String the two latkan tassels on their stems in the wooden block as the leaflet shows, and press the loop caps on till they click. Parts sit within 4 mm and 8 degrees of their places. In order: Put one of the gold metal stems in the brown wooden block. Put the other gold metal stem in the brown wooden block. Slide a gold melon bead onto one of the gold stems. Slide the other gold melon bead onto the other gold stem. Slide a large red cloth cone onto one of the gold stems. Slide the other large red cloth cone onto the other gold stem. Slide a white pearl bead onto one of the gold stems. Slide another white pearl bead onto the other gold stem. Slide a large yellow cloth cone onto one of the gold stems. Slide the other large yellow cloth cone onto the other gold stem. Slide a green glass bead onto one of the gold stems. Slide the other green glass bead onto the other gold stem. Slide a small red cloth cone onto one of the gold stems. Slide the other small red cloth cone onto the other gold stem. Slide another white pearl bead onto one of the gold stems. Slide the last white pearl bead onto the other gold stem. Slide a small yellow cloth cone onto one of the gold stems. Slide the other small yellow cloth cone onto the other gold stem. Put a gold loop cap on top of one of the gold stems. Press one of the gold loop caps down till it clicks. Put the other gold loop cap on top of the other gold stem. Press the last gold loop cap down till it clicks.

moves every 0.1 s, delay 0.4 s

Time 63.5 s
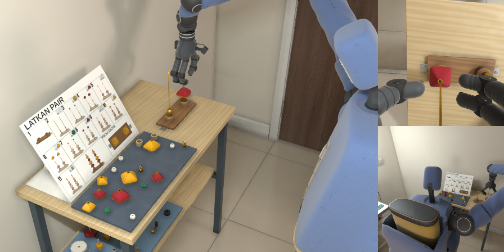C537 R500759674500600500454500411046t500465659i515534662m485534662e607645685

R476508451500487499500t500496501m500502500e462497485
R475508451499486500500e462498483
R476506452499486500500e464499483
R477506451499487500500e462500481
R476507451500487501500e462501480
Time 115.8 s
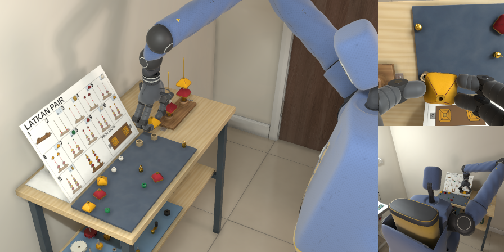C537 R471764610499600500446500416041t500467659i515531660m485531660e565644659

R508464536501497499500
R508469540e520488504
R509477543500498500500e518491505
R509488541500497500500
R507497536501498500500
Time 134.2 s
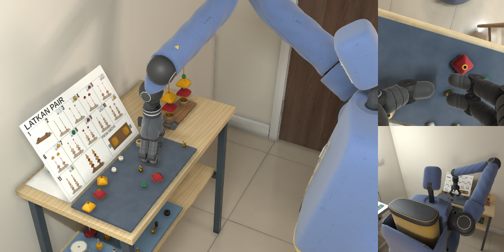C537 R472779574501600500474500403018t500479659i515519661m485519661e548648645

R494503485
R498501493
hold
hold
R500503498
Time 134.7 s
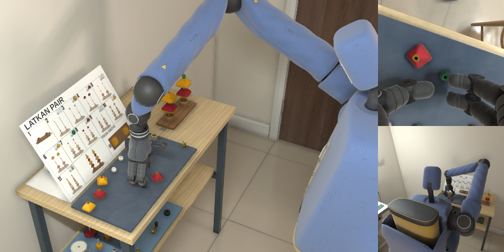C537 R464784557500600501478501402018t500479659i515519661m485519661e535653629

R500508498
R501515499
R501517500
R500515499
R500509498
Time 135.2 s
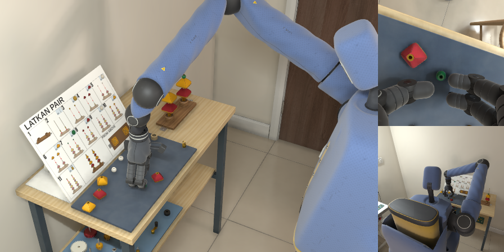C537 R464785555500600500479500402018t500479659i515519661m485519661e534654628

R501503498500499500500
R501500499
R500499499500500500500m500501500
R500499499t500505500i500495500m500495500
hold
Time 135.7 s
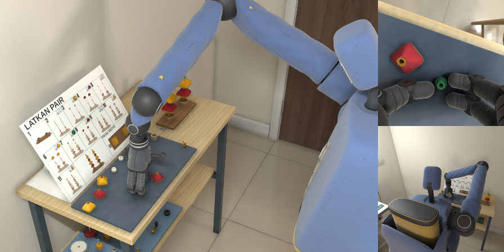C537 R464793555500600500479500402017t500479659i515519660m485519661e531660628

Rt500505500i500495500m500495500
Rt500500499i500499499m500500499
Rm500500499
hold
Rt500502499i500497499m500498499
hold
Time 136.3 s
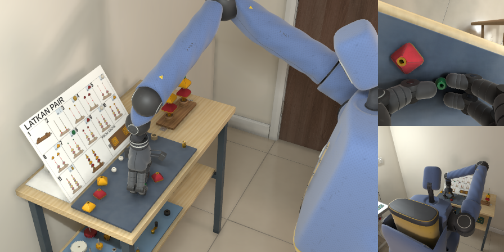C537 R464793555500600500479500402010t500483659i515516661m485514661e531660629

Rm500499500
hold
hold
R500494499
R501488500e503494500
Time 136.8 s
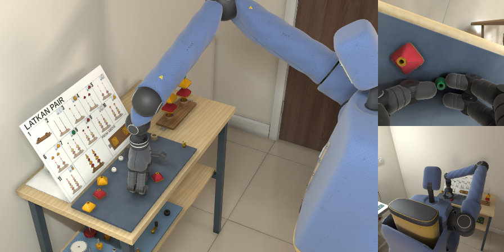C537 R464793555500600500479500402009t500482658i515515660m485513659e531660629

R502480504e508487502
R503473510500501500500e512484507
R504468524500502500500e519483517
R507467537500503500500e525483526
R509468544500504499500e528484529
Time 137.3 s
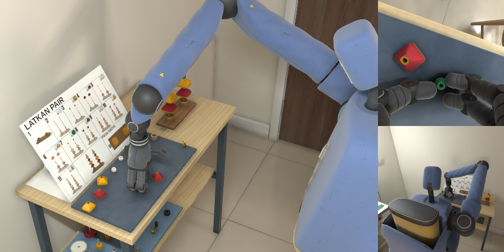C537 R464790555500600500479500402009t500483658i515515660m485513659e532658629

R508466547500504499500e530483528
R508467546500504499500e530484525
R508467545501504500500e530485524
R509467545501504500500e530485522
R509468545501503499500e529486519
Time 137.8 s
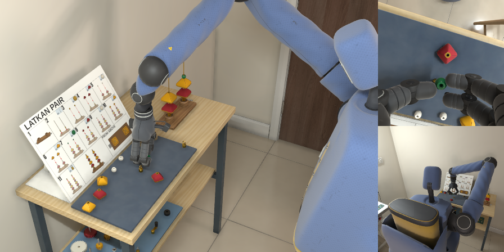C537 R467773572500600500474500403009t500483658i515515660m485513659e544648639

R508467545501503499500e529487517
R508467546501504499500e529487516
R508467545500504500500e527488514
R508466546501504500500e527488512
R509467545501504499500e525489509
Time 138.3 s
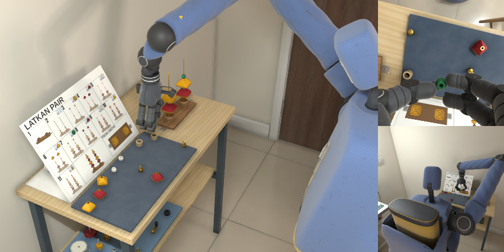C537 R472756597500600500468500405009t500483658i515515660m485513659e562639652

R509468545501504499500e523490508
R508471548501504500500e522491508
R509477548501504500500e519494508
R508484546501504499500e516498508
R508491540501503499500e511501508
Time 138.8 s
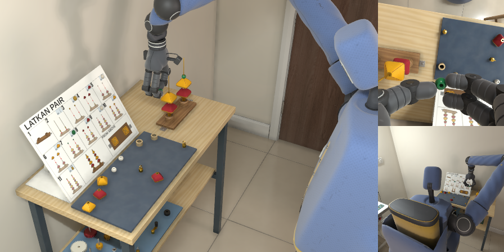C537 R476741620500600499462499408009t500483658i515515660m485513659e578632659

R505496529e507503507
R503499517501501500500e503503504
R502500506
hold
hold
